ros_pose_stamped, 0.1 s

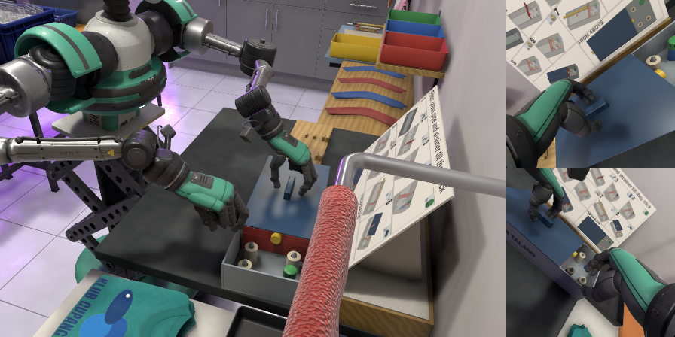R 521 -291 133, 18 8 -98, 91 37 20, 28, tips 15 25 125, 23 68 125, 6 68 125, -10 40 66, -21 39 60. L 575 -64 95, 0 -1 -100, -99 -17 0, 45, tips 15 -17 124, 24 -77 125, 7 -77 125, -9 -39 63, -22 -40 58. Base. Camera 800 -797 664, -33 75 -57, 90 43 4
right_pose: {position: {x: 0.5211, y: -0.2909, z: 0.1329}, orientation: {x: 0.553, y: 0.827, z: 0.083, w: 0.054}}
right_gripper: {position: 0.0277}
right_thumb: {thumb_x: 0.0151, thumb_y: 0.0253, thumb_z: 0.1246}
right_index: {index_x: 0.0234, index_y: 0.0681, index_z: 0.1255}
right_middle: {middle_x: 0.0064, middle_y: 0.0679, middle_z: 0.1254}
right_ring: {ring_x: -0.0097, ring_y: 0.0403, ring_z: 0.0659}
right_little: {little_x: -0.0211, little_y: 0.0388, little_z: 0.0597}
left_pose: {position: {x: 0.5753, y: -0.0641, z: 0.0954}, orientation: {x: 0.764, y: -0.646, z: 0.003, w: 0.001}}
left_gripper: {position: 0.0448}
left_thumb: {thumb_x: 0.0148, thumb_y: -0.0169, thumb_z: 0.1243}
left_index: {index_x: 0.0243, index_y: -0.0766, index_z: 0.1254}
left_middle: {middle_x: 0.0066, middle_y: -0.0768, middle_z: 0.1252}
left_ring: {ring_x: -0.0095, ring_y: -0.0392, ring_z: 0.0633}
left_little: {little_x: -0.0218, little_y: -0.0400, little_z: 0.0581}
base: {forward: 0.0000, left: 0.0000, turn_left: 0.000}

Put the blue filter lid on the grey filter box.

right_pose: {position: {x: 0.5212, y: -0.2909, z: 0.1329}, orientation: {x: 0.553, y: 0.827, z: 0.083, w: 0.054}}
right_thumb: {thumb_x: 0.0144, thumb_y: 0.0254, thumb_z: 0.1239}
right_index: {index_x: 0.0234, index_y: 0.0679, index_z: 0.1254}
right_middle: {middle_x: 0.0065, middle_y: 0.0687, middle_z: 0.1256}
right_ring: {ring_x: -0.0098, ring_y: 0.0404, ring_z: 0.0655}
right_little: {little_x: -0.0209, little_y: 0.0394, little_z: 0.0596}
left_gripper: {position: 0.0450}
left_thumb: {thumb_x: 0.0148, thumb_y: -0.0168, thumb_z: 0.1243}
left_index: {index_x: 0.0242, index_y: -0.0771, index_z: 0.1253}
left_middle: {middle_x: 0.0059, middle_y: -0.0765, middle_z: 0.1252}
left_ring: {ring_x: -0.0095, ring_y: -0.0398, ring_z: 0.0649}
left_little: {little_x: -0.0207, little_y: -0.0388, little_z: 0.0599}
base: {forward: -0.0001, left: 0.0000, turn_left: 0.000}
